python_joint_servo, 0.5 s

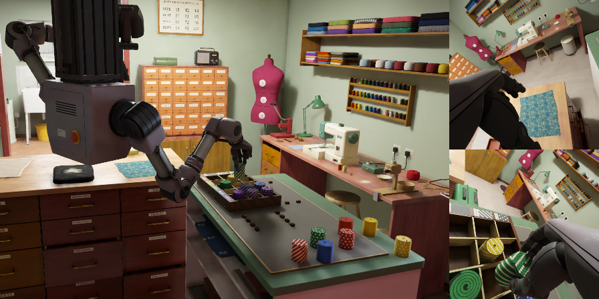R joints 29 -7 111 1 -98 -19, 579 -216 1047, 13 -6 -99, 94 32 10, 37, tips 15 18 124, 23 71 125, 5 69 125, -12 43 55, -28 40 51. L joints 18 138 119 125 -51 25, 416 414 1378, 0 0 -100, -100 0 0, 96, tips 15 12 123, 26 -105 124, 5 -106 125, -16 -106 122, -40 -102 103. Torso joints 803. Base. Camera -804 -1260 1545, 75 61 -24, 64 -77 3
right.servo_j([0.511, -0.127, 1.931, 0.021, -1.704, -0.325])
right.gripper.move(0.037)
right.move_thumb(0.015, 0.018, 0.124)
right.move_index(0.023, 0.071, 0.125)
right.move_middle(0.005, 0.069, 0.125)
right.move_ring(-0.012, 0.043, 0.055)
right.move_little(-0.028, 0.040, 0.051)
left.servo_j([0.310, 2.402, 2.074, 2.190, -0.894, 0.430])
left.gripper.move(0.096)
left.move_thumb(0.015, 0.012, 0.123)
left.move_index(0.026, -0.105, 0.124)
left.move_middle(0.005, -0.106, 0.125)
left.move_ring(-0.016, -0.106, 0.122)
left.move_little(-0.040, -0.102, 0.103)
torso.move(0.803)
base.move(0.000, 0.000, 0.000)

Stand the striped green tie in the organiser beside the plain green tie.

right.servo_j([0.447, -0.131, 1.909, 0.020, -1.606, -0.338])
right.gripper.move(0.022)
right.move_thumb(0.016, 0.031, 0.122)
right.move_index(0.023, 0.065, 0.124)
right.move_middle(0.005, 0.064, 0.123)
right.move_little(-0.027, 0.040, 0.051)
left.servo_j([0.309, 2.404, 2.074, 2.190, -0.894, 0.429])
